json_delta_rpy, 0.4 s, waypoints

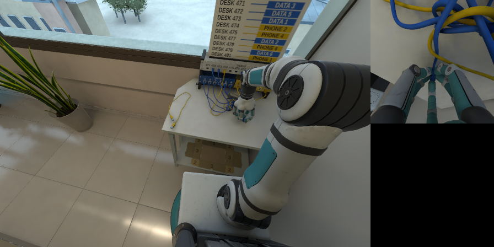R 505 -100 36, -14 -17 -98, -7 -98 18, 18, tips 0 -11 146, 14 -2 146, 9 11 147, -16 21 145, -10 -3 147. Base. Camera 14 193 616, 58 5 -81, 9 -100 0

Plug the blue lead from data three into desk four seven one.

{"arm": {"position": {"x": -0.2, "y": -0.3, "z": 12.7}, "rotation": {"roll": 0.0, "pitch": 0.1, "yaw": 0.0}, "grip": 0.02, "thumb": {"thumb_x": 0.0, "thumb_y": 15.4, "thumb_z": -9.4}, "index": {"index_x": -21.6, "index_y": 4.7, "index_z": -14.0}, "middle": {"middle_x": -16.1, "middle_y": -21.0, "middle_z": -16.8}, "ring": {"ring_x": 12.6, "ring_y": -17.1, "ring_z": -11.0}, "little": {"little_x": 21.4, "little_y": 7.6, "little_z": -15.7}}, "base": {"forward": 0.0, "left": 0.1, "turn_left": 0.0}}
